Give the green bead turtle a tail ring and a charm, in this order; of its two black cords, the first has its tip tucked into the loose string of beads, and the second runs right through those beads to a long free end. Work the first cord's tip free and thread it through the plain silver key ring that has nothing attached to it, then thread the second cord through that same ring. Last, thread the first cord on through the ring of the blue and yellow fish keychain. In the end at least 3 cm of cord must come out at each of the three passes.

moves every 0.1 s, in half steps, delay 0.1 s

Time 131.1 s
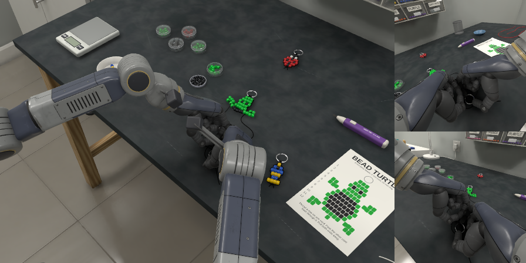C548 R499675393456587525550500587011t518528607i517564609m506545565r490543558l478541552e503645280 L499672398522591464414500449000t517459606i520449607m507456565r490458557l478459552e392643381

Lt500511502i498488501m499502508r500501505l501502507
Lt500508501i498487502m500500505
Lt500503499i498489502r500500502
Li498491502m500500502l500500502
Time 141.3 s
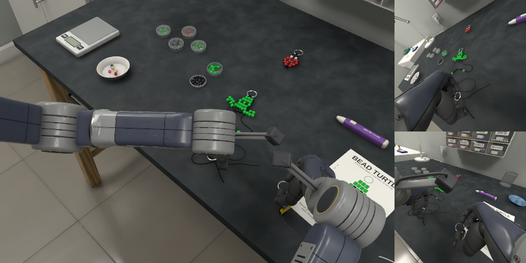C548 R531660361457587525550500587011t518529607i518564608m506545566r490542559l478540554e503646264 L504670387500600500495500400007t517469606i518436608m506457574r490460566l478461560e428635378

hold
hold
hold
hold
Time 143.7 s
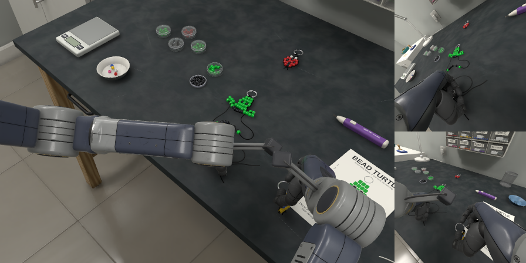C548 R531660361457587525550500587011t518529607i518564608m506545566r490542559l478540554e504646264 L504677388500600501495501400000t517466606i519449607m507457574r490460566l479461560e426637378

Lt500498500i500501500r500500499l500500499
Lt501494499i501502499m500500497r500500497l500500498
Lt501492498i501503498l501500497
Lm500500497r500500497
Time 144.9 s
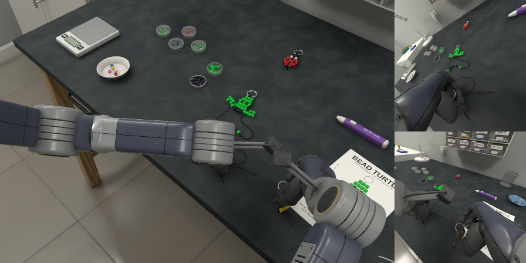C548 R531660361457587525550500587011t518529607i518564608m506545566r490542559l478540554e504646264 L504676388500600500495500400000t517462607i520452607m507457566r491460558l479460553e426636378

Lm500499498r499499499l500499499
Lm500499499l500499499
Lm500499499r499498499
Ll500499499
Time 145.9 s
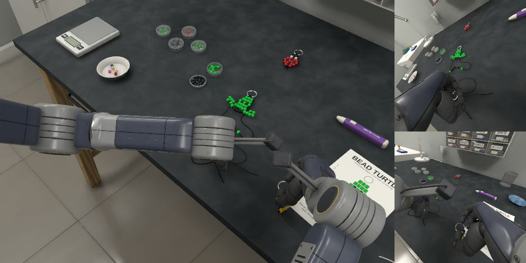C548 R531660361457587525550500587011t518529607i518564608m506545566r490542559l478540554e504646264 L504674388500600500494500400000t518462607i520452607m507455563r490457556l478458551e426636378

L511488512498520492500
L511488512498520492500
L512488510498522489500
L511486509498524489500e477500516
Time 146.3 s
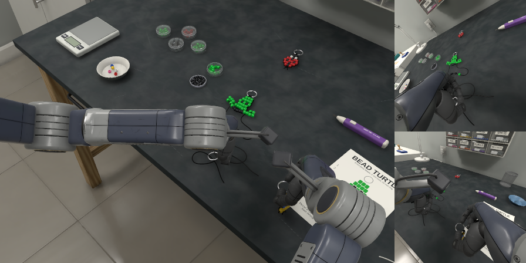C548 R531660361457587525550500587011t518529607i518564608m506545566r490542559l478540554e504646264 L507671390506600499481500402000t518462607i520452607m507455563r490457556l478458551e423636380

R498498503 L509484508495526490500
R498498511 L507482507493526488500
R498498518502498501500 L506482506492528487500
R496498524 L503478507490530489500
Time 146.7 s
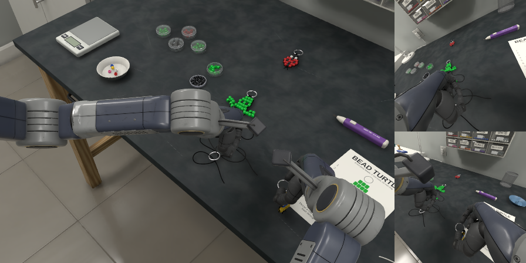C548 R531660362457587525550500587011t518529607i518564608m506545566r490542559l478540554e504646265 L510668392513599493462498407000t518462607i520452607m507455563r490457556l478458551e417637383

R494502527 L503478507490532489500
R491508528 L504480505492532487500
R487516527 L504478505492530487500
R482524527 L504478505490530489500
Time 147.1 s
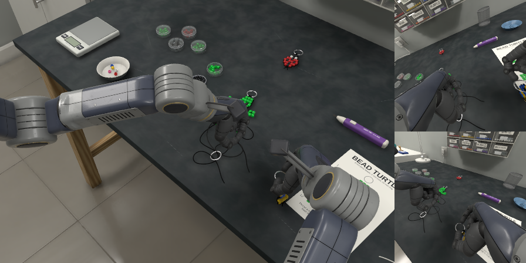C548 R530661368456586525549500587011t518529607i518564608m506545566r490542559l478540554e506645268 L511664393519597483441497419000t518462607i520452607m507455563r490457556l478458551e411638385

R480528527 L503478507490532489500e482490520
R480530527 L503480507492530487500e482488520
R480528527 L504480505493528488500
R481526526 L503482502494526491500
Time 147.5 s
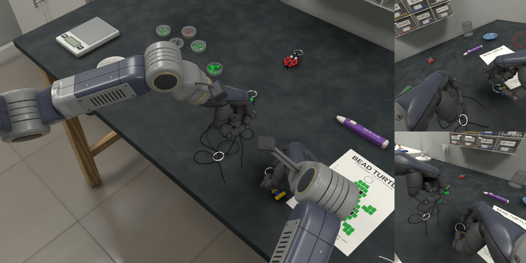C548 R526668375456586525549500587011t518529607i518564608m506545566r490542559l478540554e505645271 L513659394522593470422498438000t518462606i520452607m507455563r490457556l478458551e406636389

R480520523 L502486501494518494500
R484514521 L502490501494512494500
R491508511 L500494500498508496500
R496502502
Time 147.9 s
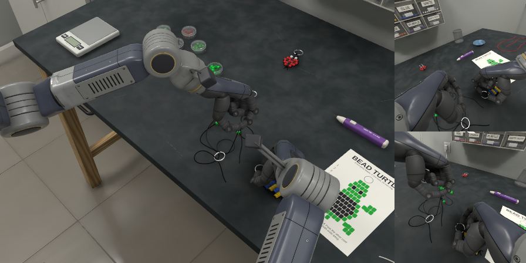C548 R522672380456586525549500587011t518529607i518564608m506545566r490542559l478540554e505645273 L514656395522591464414500448000t518462606i520452607m507455563r490457556l478458551e406635390

L498498499
hold
hold
hold
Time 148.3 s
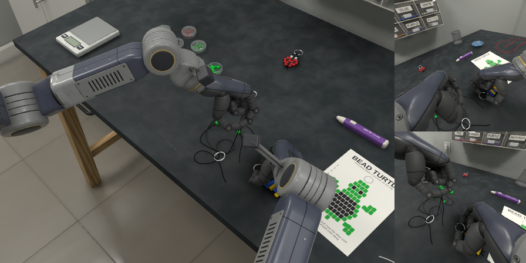C548 R522672380456586525549500587011t518529607i518564608m506545566r490542559l478540554e504645273 L514656394522591464414500449000t518462606i520452607m507455563r490457556l478458551e406635391

hold
hold
hold
R482494498
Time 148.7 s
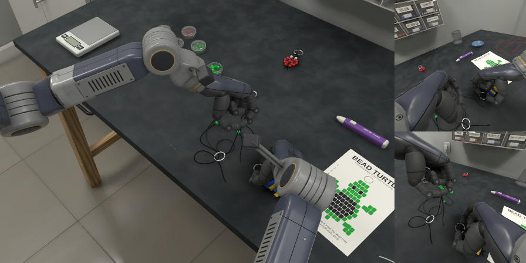C548 R522672380456586525549500587011t518529607i518564608m506545566r490542559l478540554e504645273 L514656395522591464414500449000t518462606i520452607m507455563r490457556l478458551e406635391

R467490495
R461490494
R463490495
R469490496
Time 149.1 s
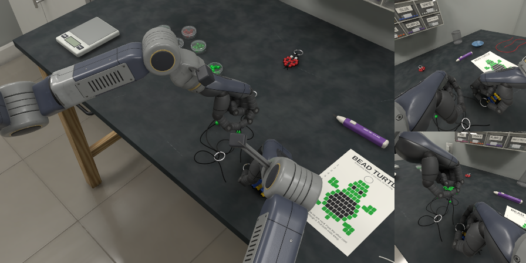C548 R516670380456586525549500587011t518529607i518564608m506545566r490542559l478540554e502647272 L514656395522591464414500449000t518462606i520452607m507455563r490457556l478458551e406635391

R478492497
R488492500
R494490501
R499486504
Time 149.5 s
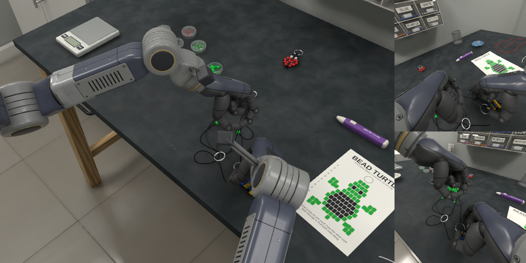C548 R512669380456586525549500587011t518529607i518564608m506545566r490542559l478540554e500648272 L514656395522591464414500449000t518462606i520452607m507455563r490457556l478458551e406635391

R501484506
R500484507
R498482506
R500482507e519490508
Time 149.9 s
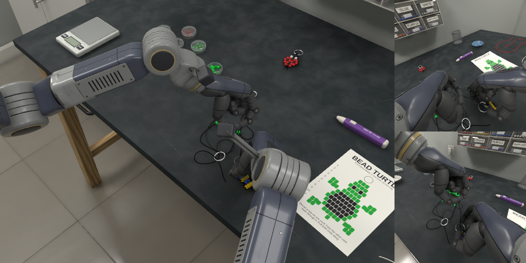C548 R512665381456586525549500587011t518529607i518564608m506545566r490542559l478540554e502647274 L514656395522591464414500449000t518462606i520452607m507455563r490457556l478458551e406635391

R500482507e519490508
R499490504
hold
hold
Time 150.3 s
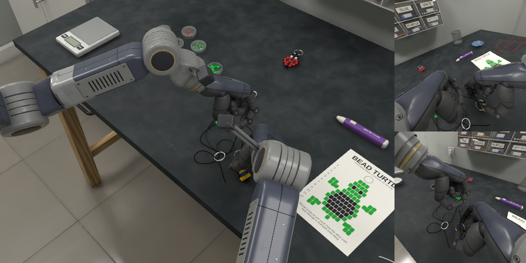C548 R512663383456586525549500587011t518529607i518564608m506545566r490542559l478540554e504645275 L514656395522591464414500449000t518462606i520452607m507455563r490457556l478458551e406635391

hold
hold
R516496498 L510502495
R533492497 L525504490
R538492496 L531506489
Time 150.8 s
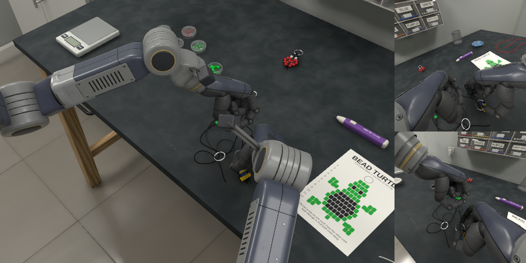C548 R514662383456586525549500587011t518529607i518564608m506545566r490542559l478540554e506644275 L515656394522591464414500449000t518462606i520452607m507455563r490457556l478458551e408634391

R534492499 L531506489
R532492499 L529506488498500499500
R528490501 L528506490
R525494502 L525506490
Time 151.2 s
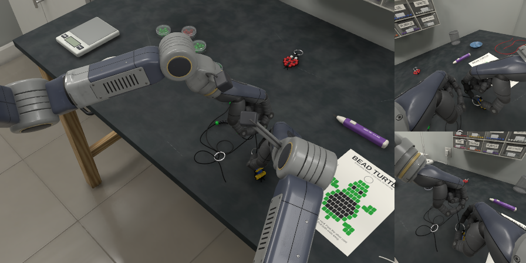C548 R522661382456586525549500587011t518529607i518564608m506545566r490542559l478540554e510642276 L522658392521590463414500449000t518462606i520452607m507455563r490457556l478458551e413632391

R521498504 L520510491
R505512508 L503520499
R483524511 L484528506
R471530512 L471532512
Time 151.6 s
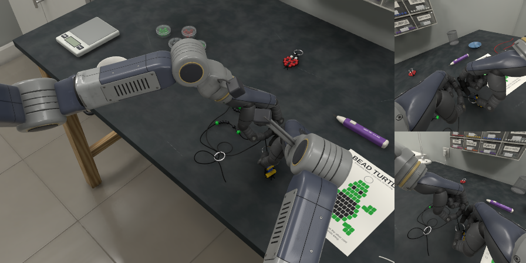C548 R526662384456586525549500587011t518529607i518564608m506545566r490542559l478540554e511641277 L526661391521590463414500449000t518462606i520452607m507455563r490457556l478458551e415632390

R468528512 L468528512
R472520510 L473518509t500496498i500504498e475508498
R478510507 L478510507t500497498i500503498m500500501r500500501l501501501
R482508505 L482508505t500497499i500502499m500501503r500500502l501501502
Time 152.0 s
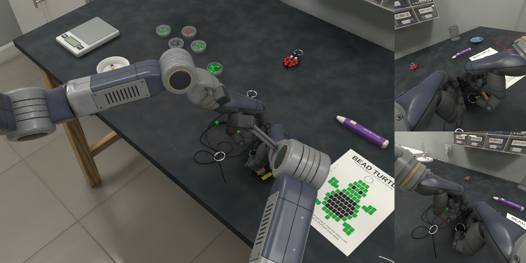C548 R520668387456586525549500587011t518529607i518564608m506545566r490542559l478540554e507643278 L520667394522590463414500449000t517462606i520452607m507455563r490457556l478458551e409636388

R485508505 L485508505r500501503l501501503
R488510504 L485510505m500501503
R488512504 L488512504i501503498
R489514502 L491514503
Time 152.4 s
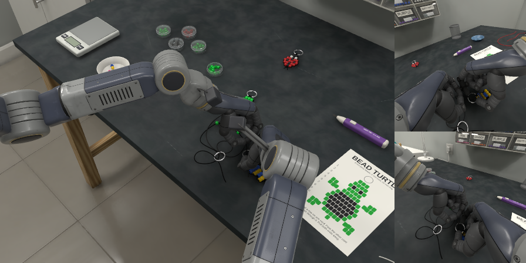C548 R516670388456586525549500587011t518529607i518564608m506545566r490542559l478540554e506644278 L516670395522590463414500449000t517462607i520452607m507456566r490458559l479459554e406638387

R490516501 L492516502t501497498
R493518500 L493518500
R494516501 L496516499
R497510501 L497510498m500500501r500500501
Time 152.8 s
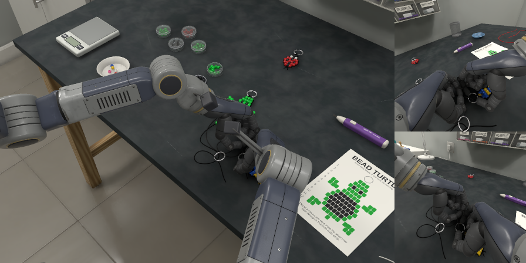C548 R515674389456586525549500587011t518529607i518564608m506545566r490542559l478540554e504645278 L515673396522590463414500449000t517462606i520452607m507456567r490458559l479459554e405639386

hold
hold
Ll500501501
hold
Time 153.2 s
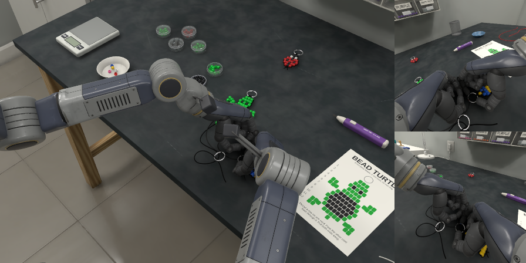C548 R515675389456586525549500587011t518529607i518564608m506545566r490542559l478540554e504645278 L515674396522590463414500449000t517462606i520452607m507456567r490458560l479459554e404639385

R498498499
Lt500497499
L498498499t500500499i499499499m500500502r500501501l501500501
L497496501t500504500i498492500m500500505r500500502l501501502
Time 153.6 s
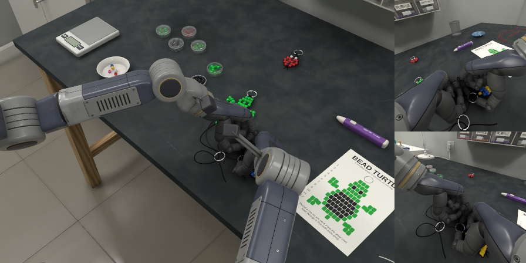C548 R515675389456586525549500587011t518529607i518564608m506545566r490542559l478540554e504645278 L515674396522590463414500449000t517462606i520452607m507456568r490459560l478460555e404639385

L495496504t500507502i498487501m499500506r500499504l501502503
L494494506t500506500i498488501r500499503
R498500499499500497500 L490488508i499493501r500500502l500500502
R498500499497500493500 L486480510t500501499m500500501r500501501
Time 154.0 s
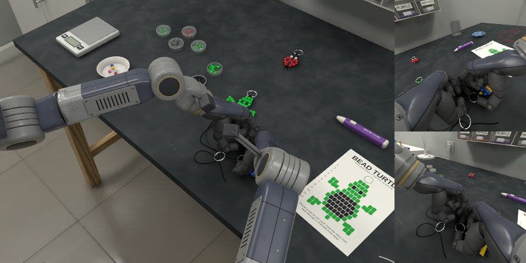C548 R515675389456586525549500587011t518529607i518564608m506545566r490542559l478540554e504645278 L514673397522590463414500449005t517468607i518439608m506456574r490458564l479462558e404639386

R498502499495500492500e509494504 L484476513r500501501
R498502499494500491500t499501499i500497499 L480472516t500504500i499496500r500501501l500499501
R500502500495502492500i500499500 L471468522t500508501i499493500r500501501
R498500499497500493500t500499500i500501500 L465464527i499493500
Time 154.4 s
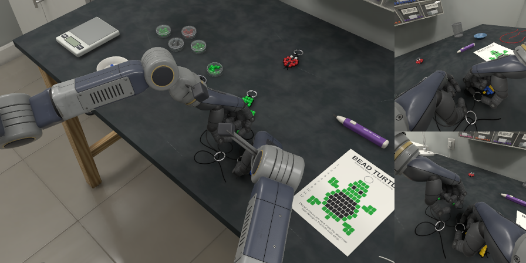C548 R515676389462590522549500587011t517529606i518564608m506545566r490542559l478540554e505644279 L510668400522590463414500449009t517470606i518436608m506456574r490459565l479461559e401639387

Rt500497500i500502500 L463462528t500504500r500500501
Rt500496500i500504499 L463460528e479488517
Rt499494501i499507500m500500502r500499502l500500501 L461460530e478486519
R498496499t499496500m500499505r500500502l500499503 L460462529
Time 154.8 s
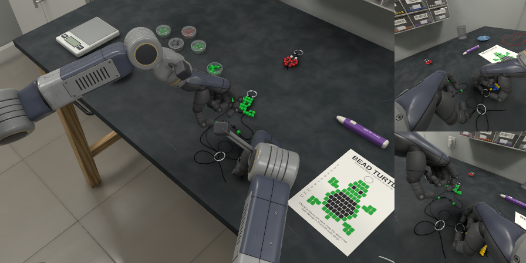C548 R515676389464591521549500587015t517525606i518567608m506545566r490542559l478540554e505644279 L502660407522590463414500449017t517476606i517430608m506456574r490460566l479461559e396637390

R498486499i499503500m500499505r500500502l501498503 L460462529
R499476497m500499505r500500502l501499503 L464464526
R501466496r500500502 L477476516
R504458493m500500502r500500502l500500502
